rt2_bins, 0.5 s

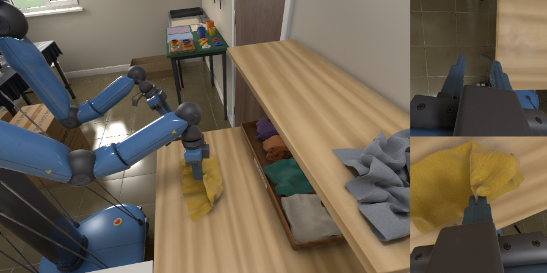R 588 -106 89, 0 -16 -99, -20 -97 16, 2. L 493 276 90, 41 -6 -91, -16 -99 0, 40. Base. Camera 590 -596 668, 5 76 -65, 99 -13 -8

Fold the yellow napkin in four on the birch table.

0 127 178 128 110 129 128 243 128 128 128 128 128 128 146 128 128 128
